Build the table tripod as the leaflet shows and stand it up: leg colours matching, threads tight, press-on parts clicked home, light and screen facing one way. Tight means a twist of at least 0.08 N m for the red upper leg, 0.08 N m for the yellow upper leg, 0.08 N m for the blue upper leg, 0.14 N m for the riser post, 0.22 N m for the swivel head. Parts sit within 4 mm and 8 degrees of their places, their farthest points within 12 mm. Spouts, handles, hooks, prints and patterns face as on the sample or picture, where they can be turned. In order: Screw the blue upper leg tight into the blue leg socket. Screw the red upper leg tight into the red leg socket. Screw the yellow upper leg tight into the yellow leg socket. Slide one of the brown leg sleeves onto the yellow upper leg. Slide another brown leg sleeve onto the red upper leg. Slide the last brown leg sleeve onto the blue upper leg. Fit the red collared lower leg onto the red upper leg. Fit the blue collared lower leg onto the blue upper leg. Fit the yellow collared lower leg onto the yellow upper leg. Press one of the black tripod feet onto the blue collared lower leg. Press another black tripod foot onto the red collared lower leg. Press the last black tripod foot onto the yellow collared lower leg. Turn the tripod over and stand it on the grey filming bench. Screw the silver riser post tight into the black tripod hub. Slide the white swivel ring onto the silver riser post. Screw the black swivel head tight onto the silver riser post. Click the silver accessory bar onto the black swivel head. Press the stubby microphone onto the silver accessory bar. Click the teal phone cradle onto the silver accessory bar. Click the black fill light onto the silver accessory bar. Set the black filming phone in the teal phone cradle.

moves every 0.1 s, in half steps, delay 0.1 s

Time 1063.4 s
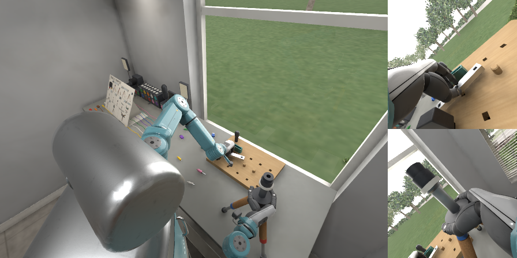C541 R553657341509508599600503491035t515521623i523575625m506568624e514660225 L540700426515595529444532423012t519466623i522439626m503439626e473612418

L499502501500498500500
hold
L500502500
L500502500t498470486i499522490
L500502500
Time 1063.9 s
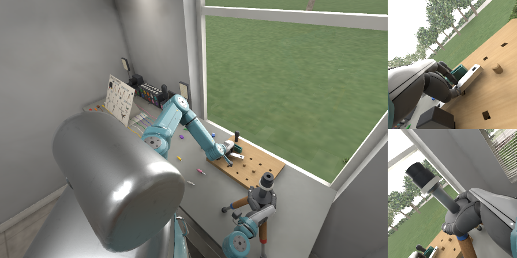C541 R553657341509508599600503491035t515521623i523575625m506568624e514660225 L540701426515595529445532423012t517466623i521439626m499439625e473612418

hold
Lt497470486m505521487
hold
Lt497470486i497520491
Lt502469486m497519490
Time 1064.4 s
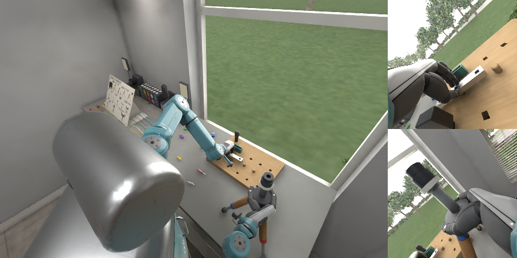C541 R553657341508508599600503491035t515521623i523575625m506568624e514660225 L540701426515595529445532423012t513466623i524441625m508437626e473612418

L501500501t512468485i494521491m498506499
L503502503t513470486i494518493m499507499
L501504504500500500500
L501506501i500512495m499511495
Lt506480490i498507497m498509496
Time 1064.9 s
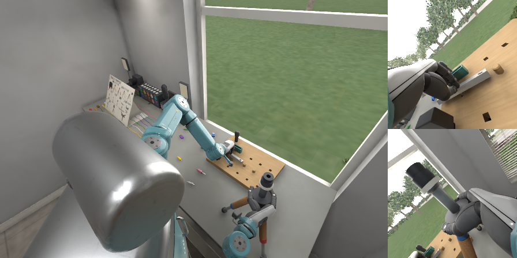C541 R553657341509508599600503491035t515521623i523575625m506568624e514660225 L540701427515595529445532423000t513455621i523452622m508447622e474612418

Lt505485493i498505498m498507497
Lt505489496i500503499m498505499
Lt503505504i502492503m499498503
Lt503502504m500501503
L500504500m500497502
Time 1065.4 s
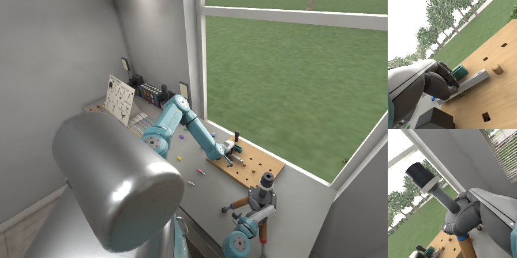C541 R553657341508508599600503491035t515521623i523575625m506568624e514660225 L540701427515595529445532423000t513458623i523448624m506446624e474612418

L500500500t502497498i500502499m500501499
L500498500499502501500t502497498
L501492501494504503500t501503499i500498500m500497500
L503486503489506506500t501514501i501487501m500488501
L501486504484510510500t500521501i500481501m500482501
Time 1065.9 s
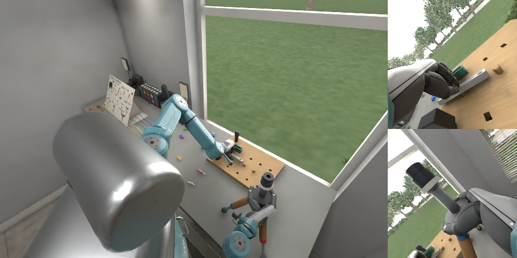C541 R553657341508508599600503491035t515521623i523575625m506568624e514660225 L540700427514596526443529423000t515459623i523445625m506444625e472612419

L501490504480514514500t500518501i500484500
L503492506477514514500m500492500
L503490506477514514500i500497500
L501492504481512512500t500502500
L503494503486510508500
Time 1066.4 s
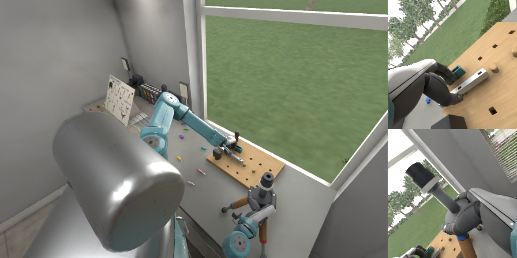C541 R553657341508508599600503491035t515521623i523575625m506568624e514660225 L540697427505600508433509426037t515479624i524427625m506427625e463609420

L503496500490506504500
L501498501
hold
hold
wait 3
L503508503500502503500
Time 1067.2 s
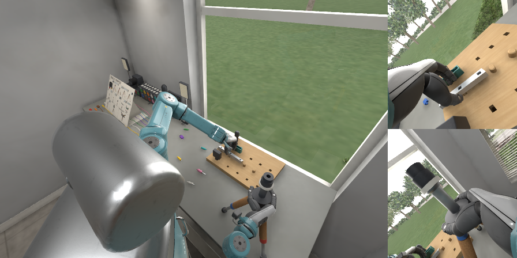C541 R553657341508508599600503491035t515521623i523575625m506568624e514660225 L540697427501600500429501429038t515479624i524427625m506427625e461609420

L504518504
L506528506500502500500
L506534506500504500500
L503534503
L499528499
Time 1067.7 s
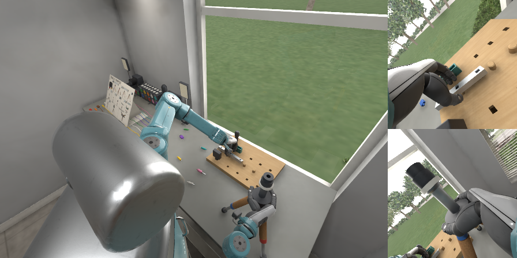C541 R553657341508508599600503491035t515521623i523575625m506568624e514660225 L541702428500600500428500431038t515479624i524427625m506427625e466610419

L496518496
L496508496t500497500i500503500m500503500
L496502496t500495500i500505500m500505500
Lt500495500i500505500m500505500
Lt500496500i500505500m500505500
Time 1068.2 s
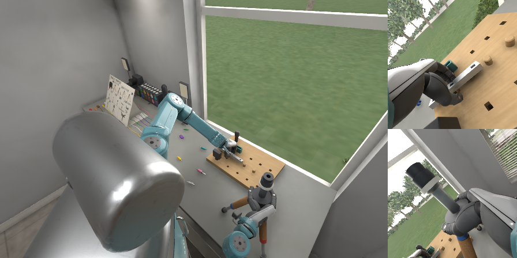C541 R553657341508508599600503491035t515521623i523575625m506568624e514660225 L541706427500600500427500431035t515478624i524428625m506428625e468611419

Lt500496500i500505500m500505500
Lt500496500i500505500m500505500
Lt500496500i500505500m500505500
Lt500501500i500505500m500501500
L500502500t500495499i500502499m500502499
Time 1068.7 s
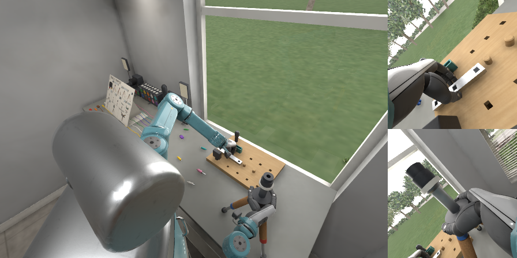C541 R553657341508508599600503491035t515521623i523575625m506568624e514660225 L540706427500600500427500431022t515473625i524436626m506436626e468611419

Lt501490497i499503498m500504498
Lt501485496i499505498m500506497
hold
Li499506499
Lm499506498
